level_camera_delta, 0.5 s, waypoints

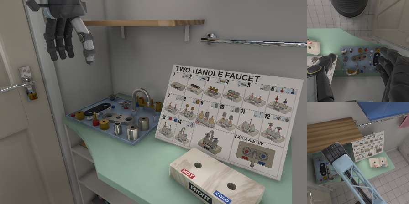R -250 98 601, 0 100 1, -80 0 60, 125, tips 0 -77 176, 30 72 178, 0 72 178, -30 72 178. Camera 1250, 0 40 92, 100 1 0

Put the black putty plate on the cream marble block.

R490550540499501501467t500515499i500479500m500479500r500479500
